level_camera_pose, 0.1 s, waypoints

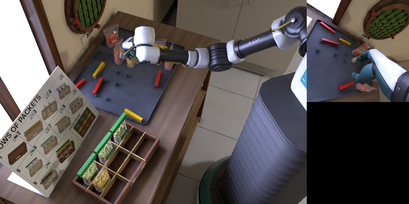R -78 1048 974, 17 98 6, -68 7 73, 31, tips 15 24 125, 24 69 125, 7 69 125, -10 40 66, -22 39 60. Base. Camera 2044, 0 82 58, 100 0 0
R480762493517598506432507573031t500500500i500500500m500500500r500500500l500500500 B500500500

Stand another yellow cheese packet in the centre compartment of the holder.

R479762507510599505416506554031t500499500i499500500m499500500l501500500
